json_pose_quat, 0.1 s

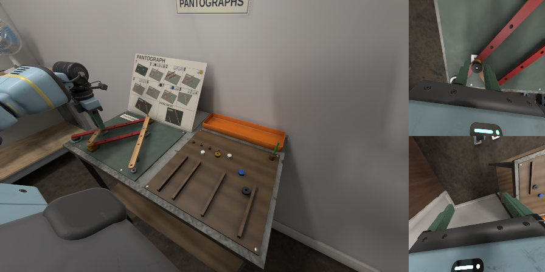R 384 -198 228, 0 0 -100, 0 100 0, 110. L 391 716 53, 0 0 -100, -4 -100 0, 32. Base. Head 34 39. Camera 210 48 414, 64 44 -63, 56 -83 0
{"right": {"position": [0.384, -0.198, 0.228], "rotation": [0.000, 0.000, 1.000, 0.000], "gripper": 0.110}, "left": {"position": [0.391, 0.716, 0.053], "rotation": [0.001, -1.000, 0.019, -0.001], "gripper": 0.032}, "base": [0.000, 0.000, 0.000], "head": [0.600, 0.681]}

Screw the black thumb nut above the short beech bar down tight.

{"left": {"rotation": [0.001, -0.977, -0.214, 0.000]}}
